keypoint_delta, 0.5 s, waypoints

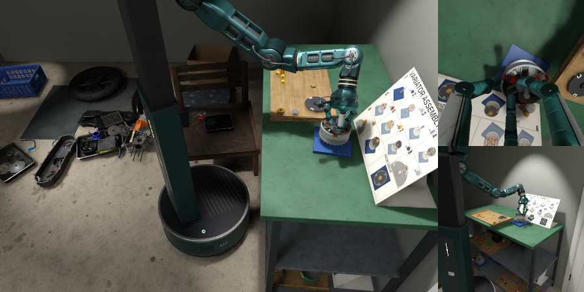R 379 831 880, 0 100 0, 26 0 96, 31, tips 0 -29 153, 18 10 153, -18 10 153. Base. Camera 964, -4 72 69, 100 6 0

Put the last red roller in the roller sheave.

R487473561509500503492500497t500508500i501500500m499500500 B500500500
